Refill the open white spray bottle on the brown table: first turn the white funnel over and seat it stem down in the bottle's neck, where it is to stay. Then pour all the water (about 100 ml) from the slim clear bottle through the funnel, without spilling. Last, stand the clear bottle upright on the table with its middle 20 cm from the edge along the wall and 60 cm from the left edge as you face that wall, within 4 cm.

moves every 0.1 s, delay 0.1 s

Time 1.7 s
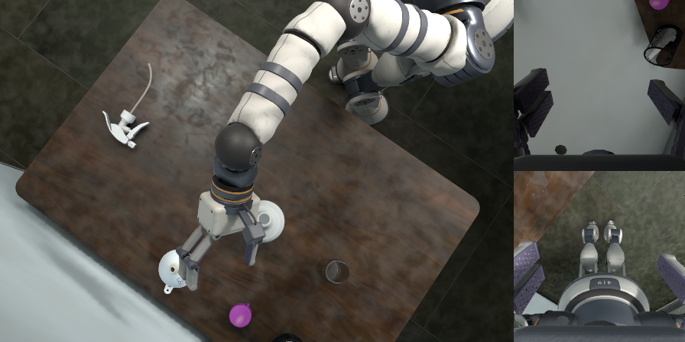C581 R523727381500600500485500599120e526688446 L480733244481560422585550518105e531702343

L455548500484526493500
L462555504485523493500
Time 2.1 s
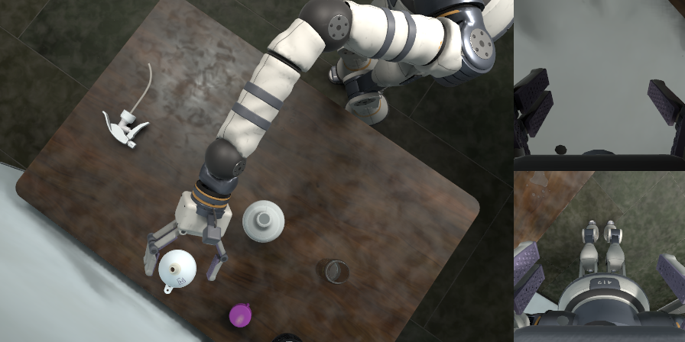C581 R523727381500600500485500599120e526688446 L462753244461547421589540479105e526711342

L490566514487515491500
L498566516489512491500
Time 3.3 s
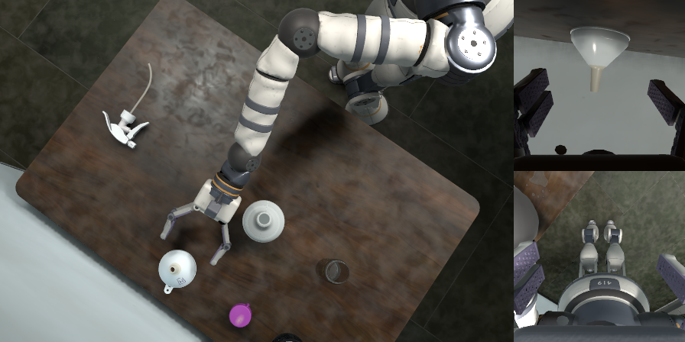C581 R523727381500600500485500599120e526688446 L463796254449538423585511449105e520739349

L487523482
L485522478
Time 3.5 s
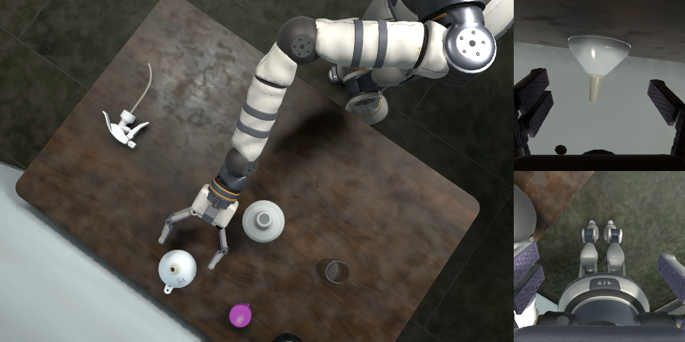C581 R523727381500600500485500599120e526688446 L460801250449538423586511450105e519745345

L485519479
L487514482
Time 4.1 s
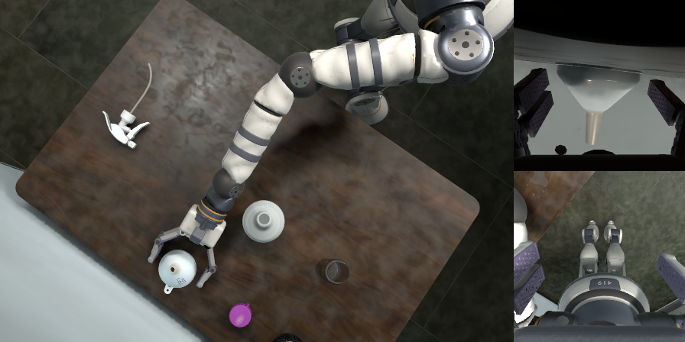C581 R523727381500600500485500599120e526688446 L454808242449538423586511449105e521758335

hold
L500500500500501500470
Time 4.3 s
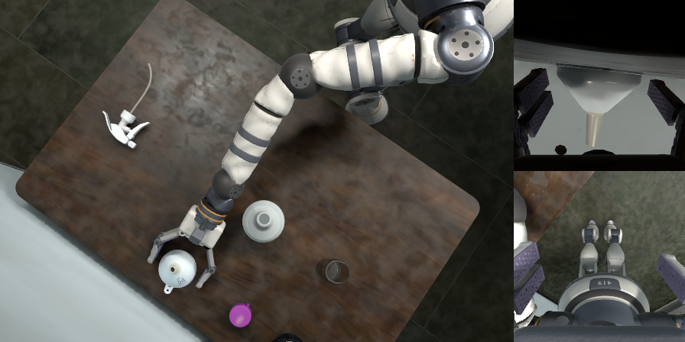C581 R523727381500600500485500599120e526688446 L454808242449538423585511449105e521758335

hold
hold
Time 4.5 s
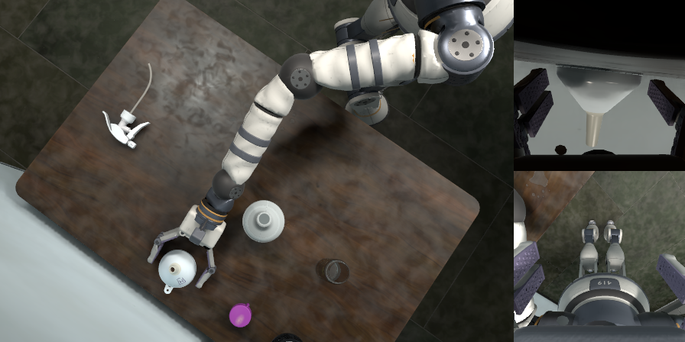C581 R523727381500600500485500599120e526688446 L454808242449538423585511449105e521758335

hold
hold
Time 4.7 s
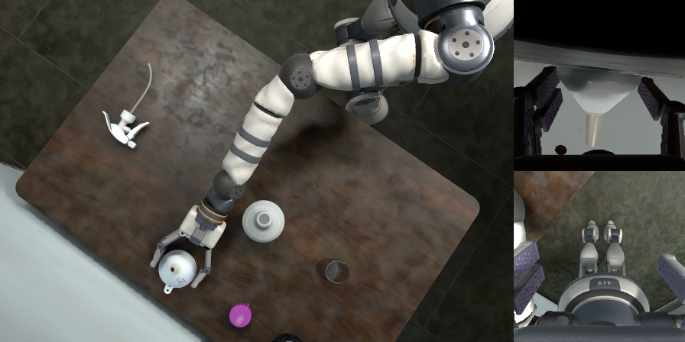C581 R523727381500600500485500599120e526688446 L454808242448538423585511449080e521757335

L500499500500500500494
hold
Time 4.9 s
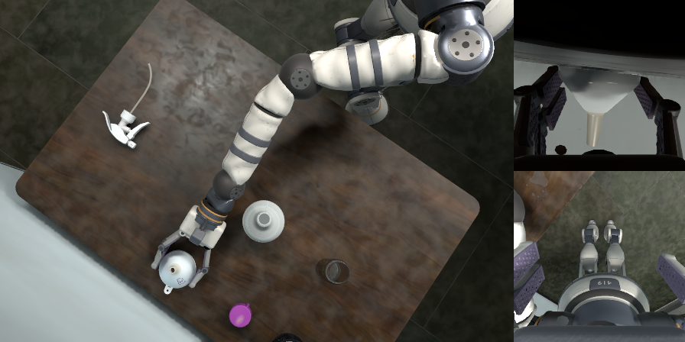C581 R523727381500600500485500599120e526688446 L454808242448538423585511449078e521757335

L500500500
hold
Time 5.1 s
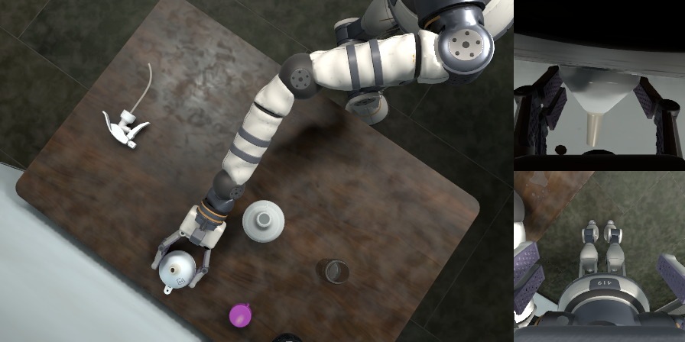C581 R523727381500600500485500599120e526688446 L454808242448538423585511449077e521757335

hold
hold
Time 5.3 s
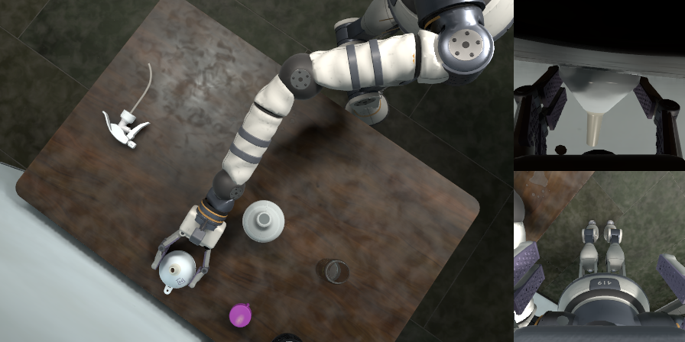C581 R523727381500600500485500599120e526688446 L454808242448538423585511449077e521757335

L500494500
L501486500
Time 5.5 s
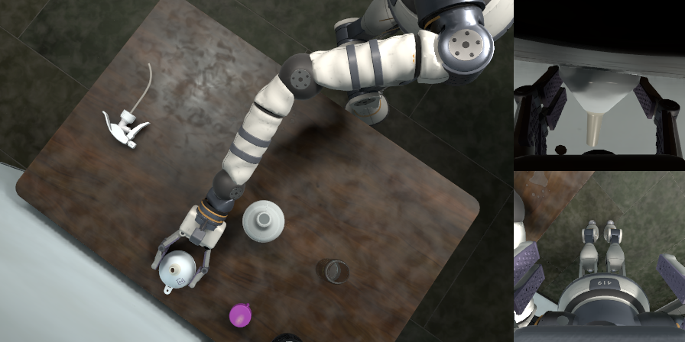C581 R523727381500600500485500599120e526688446 L454808242448538423585511449077e521757335

L504470502
L509457505500499501500
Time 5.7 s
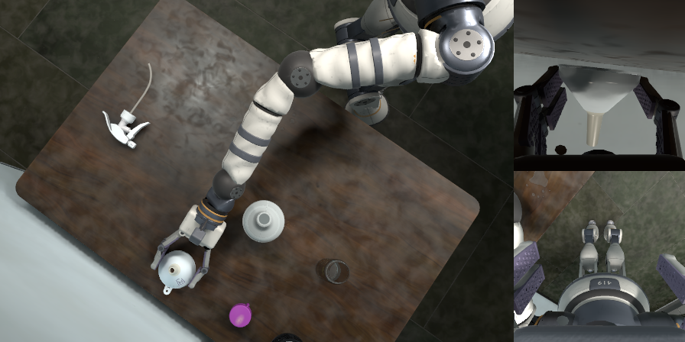C581 R523727381500600500485500599120e526688446 L454804242448537423585511448077e520754335

L514447509502497504500
L518446512505495508500
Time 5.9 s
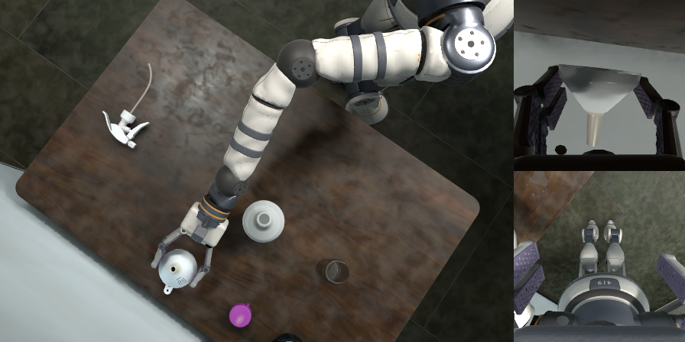C581 R523727381500600500485500599120e526688446 L457792244448536423585514449077e519739338

L517455511510490518500e507449512
L515467509514485527500
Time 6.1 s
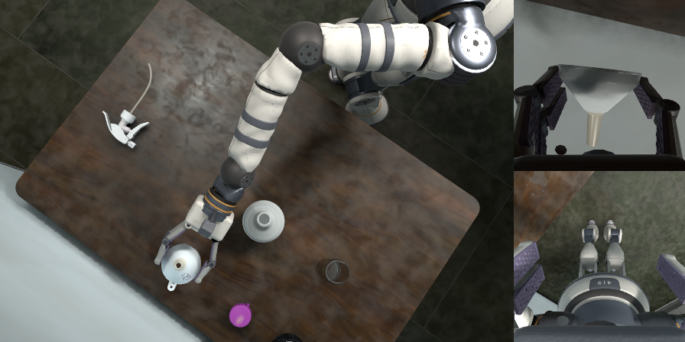C581 R523727381500600500485500599120e526688446 L460784246448536422586521452077e520732340

L512476506516483532500
L511480505516483534500
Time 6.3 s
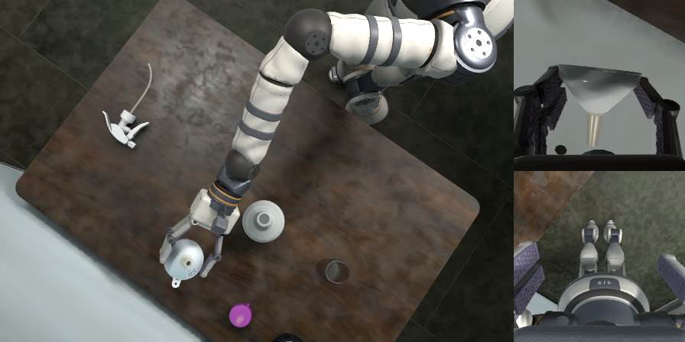C581 R523727381500600500485500599120e526688446 L463778247450534420584543465077e521724342

L510481505515483535500e506482505
L511483505514483536500e508477496
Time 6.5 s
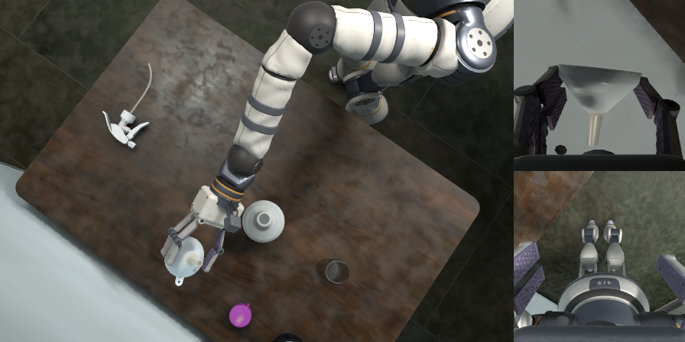C581 R523727381500600500485500599120e526688446 L465774248451531418574565480077e522721344

L511484505513484536500e509475489
L511484505512485536500
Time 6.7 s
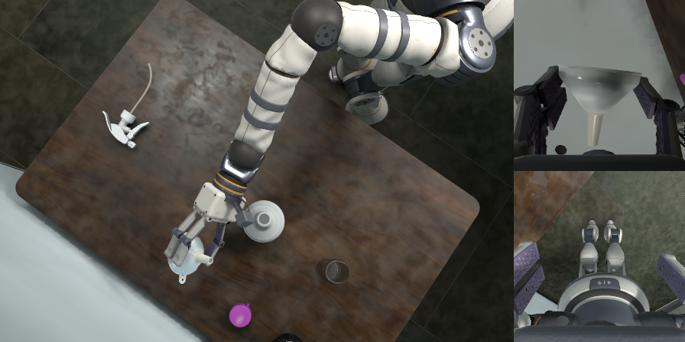C581 R523727381500600500485500599120e526688446 L468770250454526415552586498077e525714342

L512485505512486537500
L512485506512487537500
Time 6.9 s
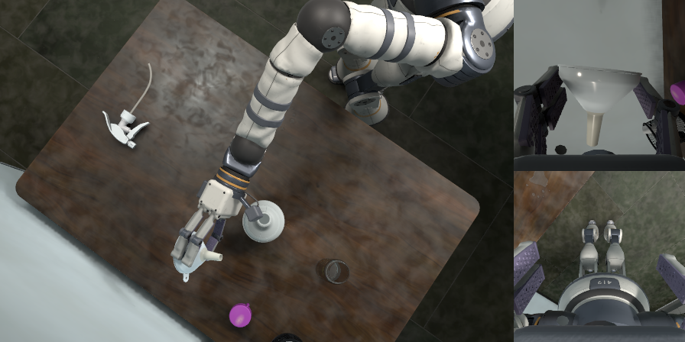C581 R523727381500600500485500599120e526688446 L469768251456522413535594507077e526712342

L512486506511488538500
L512486506511488538500
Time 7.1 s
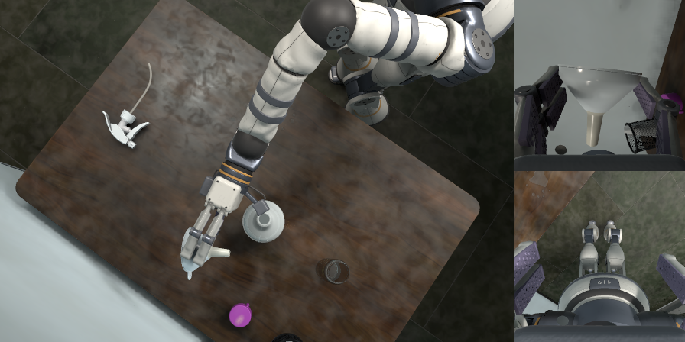C581 R523727381500600500485500599120e526688446 L472764253458517411502598518077e528707341

L512487505510489539500
L512487505509490539500
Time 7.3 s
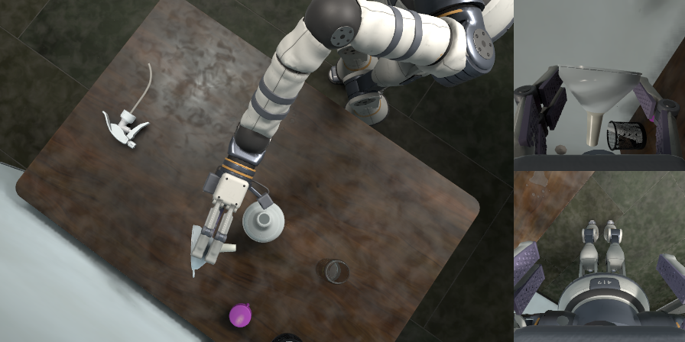C581 R523727381500600500485500599120e526688446 L474762254461514409481595523077e529706341

L512489506508491539500
L512490506508492540500
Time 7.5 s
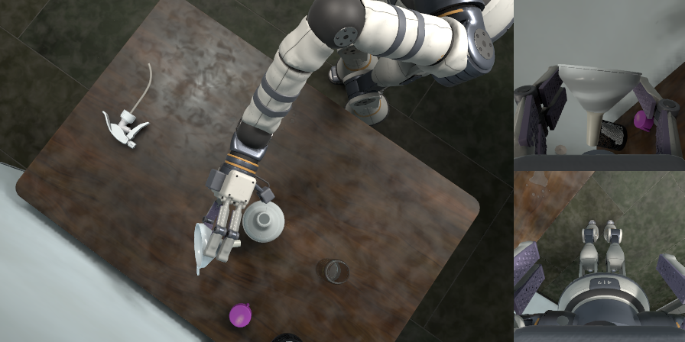C581 R523727381500600500485500599120e526688446 L477759255463510407455585527077e530704341

L512491506508493540500
L512491506507494540500
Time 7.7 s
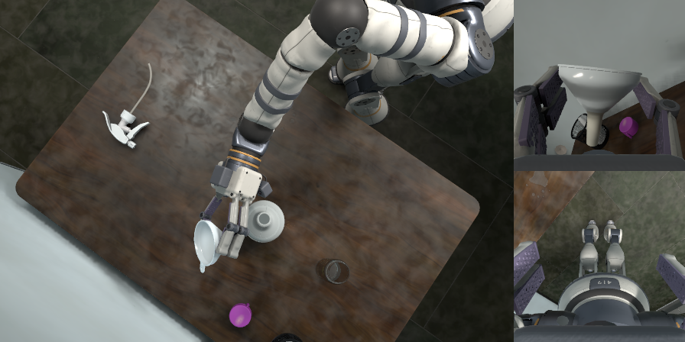C581 R523727381500600500485500599120e526688446 L479757256466505406432568528077e530703340

L512491506506495541500
L513492507504495541500
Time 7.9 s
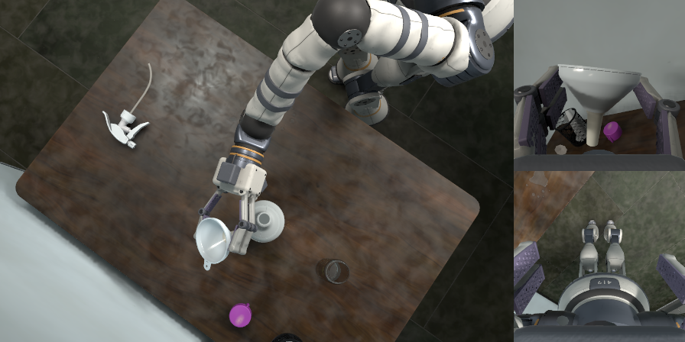C581 R523727381500600500485500599120e526688446 L481756258469501405415545528077e531702340

L517492509501495540500
L523493512496494537500
